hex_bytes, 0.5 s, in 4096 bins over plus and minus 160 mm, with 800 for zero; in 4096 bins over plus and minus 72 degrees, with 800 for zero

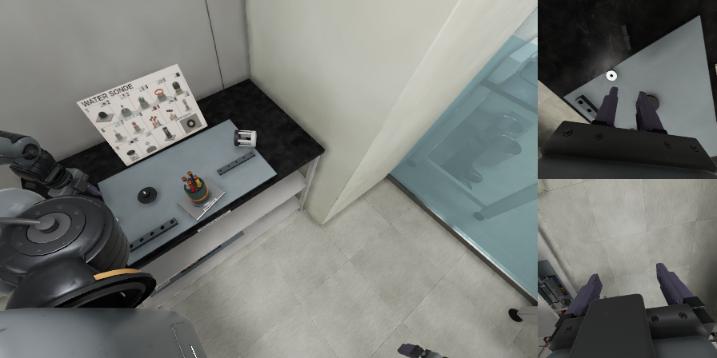R 414 786 -142, 0 100 0, 58 0 -82, 94. L -618 701 336, 9 100 -1, 9 0 100, 32. Base. Head 55 59. Camera 1623, 0 86 51, 100 0 0

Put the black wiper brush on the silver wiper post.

800800800800800800000B7D754B4A7EC86F5D4A7A800800800800800
